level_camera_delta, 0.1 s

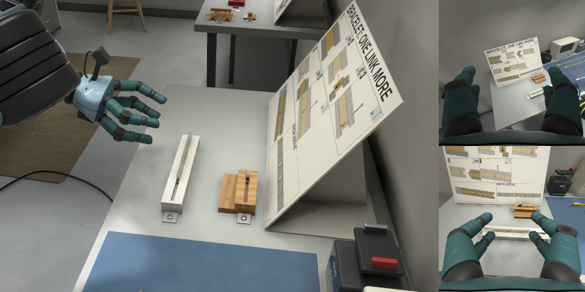R -108 403 616, 93 38 -5, -5 0 -100, 60, tips 19 -38 131, 19 38 131, -19 38 131, -19 -38 131. L -172 135 838, 89 30 -36, -41 15 -90, 112, tips 19 66 131, 19 -66 131, -19 -66 131, -19 66 131. Base. Camera 527, 2 60 80, 100 -3 0

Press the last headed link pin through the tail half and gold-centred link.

done
